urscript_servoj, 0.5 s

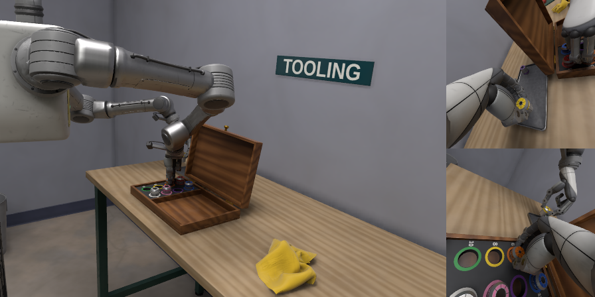R joints 84 19 -102 85 -120 27 -140, 507 152 47, 0 0 -100, 42 91 0, 24, tips 15 29 134, 26 70 136, 7 69 136, -11 47 60. L joints 24 50 -24 101 67 -65 -17, 635 330 91, -1 0 -100, -68 73 0, 24, tips 15 -29 134, 26 -69 135, 7 -70 135, -11 -46 60. Torso joints 842. Base. Camera 21 -1076 534, 49 84 -26, 87 -49 7
servoj([1.4575, 0.3249, -1.7814, 1.4869, -2.1023, 0.4731, -2.4504]) # right
rq_move(195) # right
set_thumb([0.015, 0.029, 0.134]) # right
set_index([0.026, 0.070, 0.136]) # right
set_middle([0.007, 0.069, 0.136]) # right
set_ring([-0.011, 0.047, 0.060]) # right
servoj([0.4249, 0.8810, -0.4140, 1.7692, 1.1687, -1.1308, -0.2963]) # left
rq_move(196) # left
set_thumb([0.015, -0.029, 0.134]) # left
set_index([0.026, -0.069, 0.135]) # left
set_middle([0.007, -0.070, 0.135]) # left
set_ring([-0.011, -0.046, 0.060]) # left
set_torso([0.842])
set_base([0.000, 0.000, 0.0000])

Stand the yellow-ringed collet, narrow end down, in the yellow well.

servoj([1.4585, 0.3263, -1.7794, 1.4911, -2.1053, 0.4762, -2.4470]) # right
rq_move(193) # right
set_thumb([0.015, 0.028, 0.134]) # right
set_index([0.026, 0.071, 0.136]) # right
set_middle([0.007, 0.070, 0.136]) # right
set_ring([-0.011, 0.046, 0.061]) # right
servoj([0.3799, 0.9104, -0.4009, 1.8640, 1.2119, -1.1437, -0.3115]) # left
rq_move(233) # left
set_thumb([0.017, -0.053, 0.126]) # left
set_index([0.024, -0.057, 0.132]) # left
set_middle([0.006, -0.059, 0.130]) # left
set_ring([-0.011, -0.047, 0.060]) # left
